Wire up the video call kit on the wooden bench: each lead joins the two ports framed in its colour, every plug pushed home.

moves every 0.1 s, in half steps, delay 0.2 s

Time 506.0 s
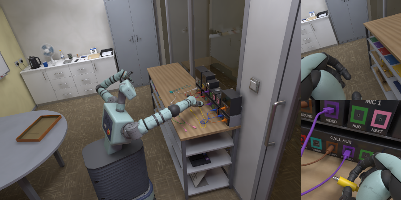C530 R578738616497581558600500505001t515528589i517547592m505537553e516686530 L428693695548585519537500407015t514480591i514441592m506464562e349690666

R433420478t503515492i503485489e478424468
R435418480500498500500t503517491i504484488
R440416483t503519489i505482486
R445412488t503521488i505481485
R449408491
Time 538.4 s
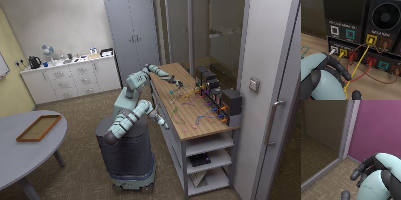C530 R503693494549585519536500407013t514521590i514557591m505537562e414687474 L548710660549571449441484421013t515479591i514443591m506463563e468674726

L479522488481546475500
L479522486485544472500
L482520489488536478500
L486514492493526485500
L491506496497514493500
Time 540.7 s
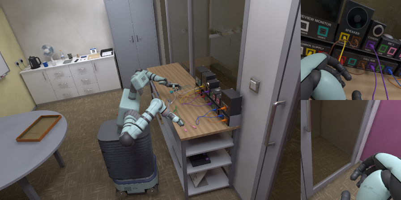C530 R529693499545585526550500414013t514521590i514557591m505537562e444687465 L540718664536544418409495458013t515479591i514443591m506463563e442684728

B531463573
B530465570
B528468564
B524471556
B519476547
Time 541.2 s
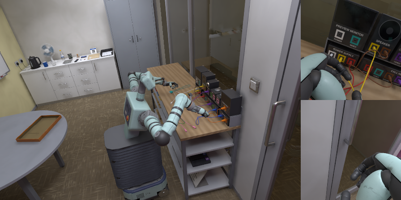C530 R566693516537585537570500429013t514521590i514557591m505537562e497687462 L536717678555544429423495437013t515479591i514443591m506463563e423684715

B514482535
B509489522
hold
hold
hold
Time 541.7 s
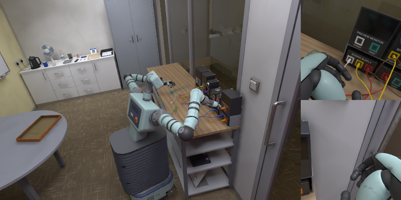C530 R591694534530585543582500443013t514521590i514557591m505537562e528687467 L532717687567544441436495424013t515479591i514443591m506463563e414684704

hold
hold
hold
hold
hold
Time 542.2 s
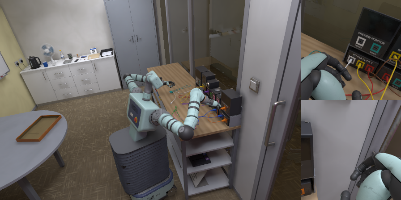C530 R590693535530585543582500443013t514521590i514557591m505537562e528687467 L531717688567544441436495424013t515479591i514443591m506463563e414684705

B499500500
B491503500
B477507501
B464511502
B454514502
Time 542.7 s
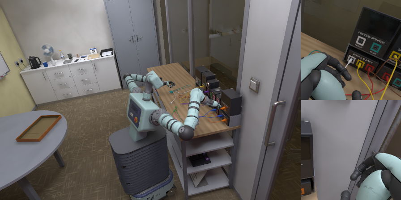C530 R590693534530585543582500443013t514521590i514557591m505537562e527687467 L531718688567544441436495424013t515479591i514443591m506463563e413684704

B451515502
B455514501
B464511501
B478507501
hold
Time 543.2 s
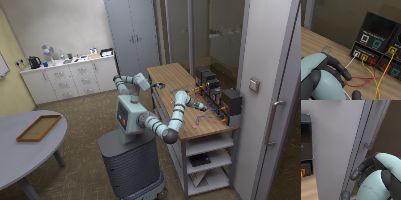C530 R563692530530585543583499444013t514521590i514557591m505537562e503687463 L503717684568544441436496423013t515479591i514443591m506463563e388684700

hold
hold
hold
hold
hold
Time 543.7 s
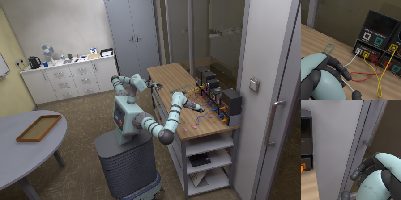C530 R561694530529586543583500444013t514521590i514557591m505537562e498687463 L500718683567544441436495423013t515479591i514443591m506463563e382684699

hold
hold
hold
hold
hold
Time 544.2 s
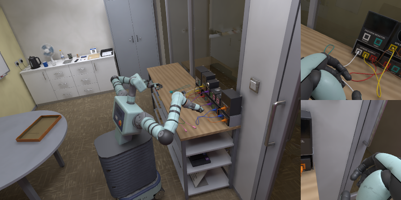C530 R559693530529585543583500444013t514521590i514557591m505537562e498687462 L499718683568544441436495423013t515479591i514443591m506463563e382684699

L506492501502504498500
L522486506505510493500
L538480509508516486500
L552474508511524482500
L562470505515534481500
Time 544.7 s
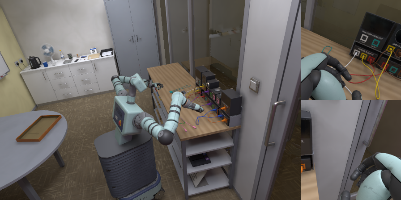C530 R559693530529585543583500444013t514521590i514557591m505537562e498687462 L500717683567544440434497425013t515479591i514443591m506463563e384683699

L567470498519542480500
L564474486523550483500
L558484475526558489500
L549496468529562494500
L534508467533564502500
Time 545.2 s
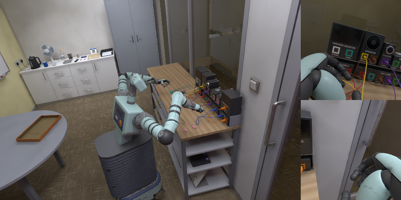C530 R559693530529585543583500444013t514521590i514557591m505537562e498687462 L518710683549544425413520455013t515479591i514443591m506463563e406676702

L520514468534564508500
L509518474535560514500e605488464
L503518481536554516500e596488457
L498514488534546516500
L495510495529534515500
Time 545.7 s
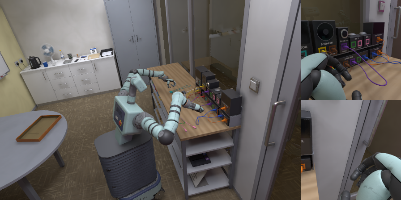C530 R560693530529585543583500444013t514521590i514557591m505537562e498687462 L526714675499568427404520519013t515479591i514443591m506463563e436671696

L494506499523524512500
L494502499511514506500
hold
hold
L496496501500500500500
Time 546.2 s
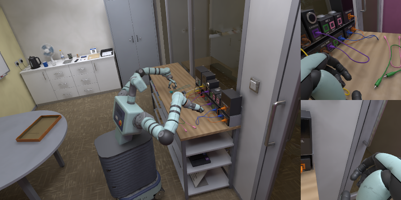C530 R560693530529585543583500444013t514521590i514557591m505537562e498687462 L525718674471581449413500549013t515479591i514443591m506463563e449670689

hold
L498504498
L498542498
L496584499502500500500
L496602501
L496596501
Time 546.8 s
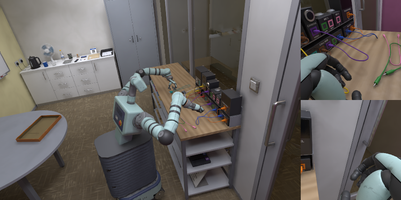C530 R559693530529585543583500444013t514521590i514557591m505537562e498687462 L525722674471581449413500550013t515479591i514443591m506463563e450672689

L496556499
L496516499
hold
hold
hold
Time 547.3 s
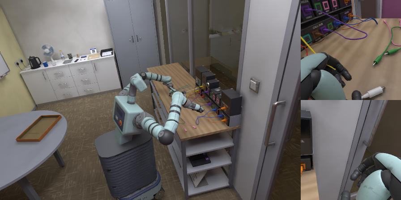C530 R560693530529585543583500444013t514521590i514557591m505537562e498687462 L524742674471581450413500550013t515479591i514443591m506463563e452680691

hold
L494506489
L488516478500502500500
L483524473500504500500
L482530471
